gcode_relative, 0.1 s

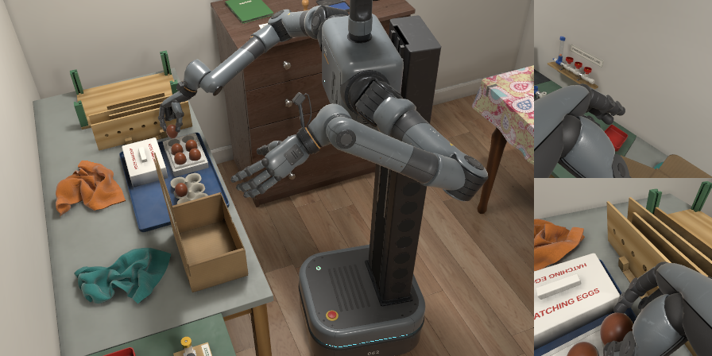R 630 -298 106, 15 49 -86, 78 -60 -20, 20, tips 17 20 124, 26 69 125, 6 45 64, -14 43 57. L 418 395 486, 68 -45 -57, -56 -83 -1, 96, tips 17 13 122, 29 -106 123, 6 -107 125, -18 -107 121. Base. Camera 496 1480 1456, -8 -73 -68, -98 16 -6

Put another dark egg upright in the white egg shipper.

T1 G91 G1 X0.3 Y-0.3 Z-9.2 A0.0 B0.0 C0.0 S5.2
